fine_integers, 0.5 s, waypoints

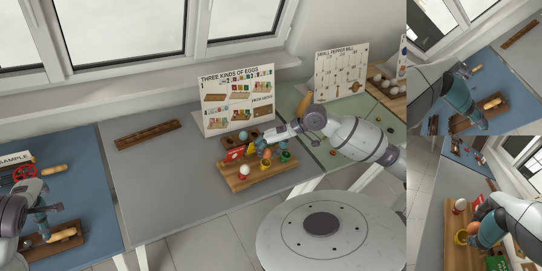R 608 -316 131, 2 1 -100, 47 88 2, 34, tips 21 29 153, 30 83 155, 6 84 154. L 579 507 261, 0 0 -100, -100 0 0, 119, tips 21 14 152, 30 -130 154, 6 -130 154. Base. Camera 110 311 1022, 57 -34 -75, -41 -91 10
60767,-31575,13117,7585,30288,170,3401,2113,2912,15314,2970,8338,15478,613,8367,15408,57935,50743,26127,22209,-22215,20,11900,2140,1352,15194,2993,-12959,15360,580,-13010,15448,0,0,0

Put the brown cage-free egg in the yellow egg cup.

59558,-32099,11072,7382,30526,115,1943,2227,4166,15090,2918,7424,15268,555,8125,15323,57946,50741,26122,22214,-22216,0,11900,2137,1349,15194,2994,-12958,15361,580,-13009,15448,-7,-11,1
